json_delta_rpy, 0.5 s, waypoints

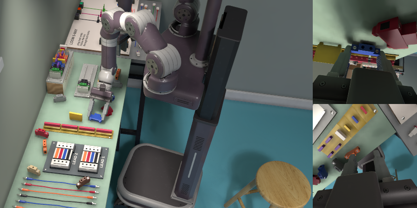R 346 -185 123, 0 0 -100, -34 -94 0, 37. L 325 182 26, -3 71 -71, -100 -4 0, 56. Base. Camera -127 1296 1378, 12 -69 -72, -95 -28 11

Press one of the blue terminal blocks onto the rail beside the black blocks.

{"right": {"position": {"x": -0.3, "y": 0.0, "z": 0.3}}, "left": {"position": {"x": -14.7, "y": 2.0, "z": 69.7}, "rotation": {"roll": -1.1, "pitch": 1.3, "yaw": 4.1}, "grip": 0.49}, "base": {"forward": -0.1, "left": -0.1, "turn_left": 0.0}}
